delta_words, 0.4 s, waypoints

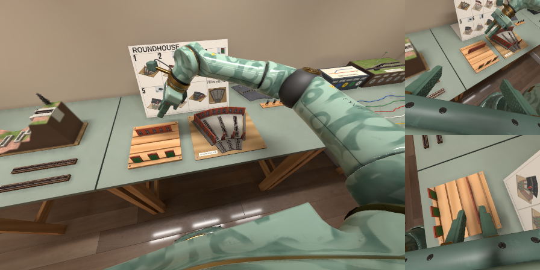R -152 339 375, -57 82 -7, -11 1 99, 26. L -404 152 95, 39 64 66, 86 1 -51, 110. Base. Camera 476, 0 79 61, 100 0 0

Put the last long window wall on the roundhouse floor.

R left 11 up 3 ccw 5 L right 0 B500500500
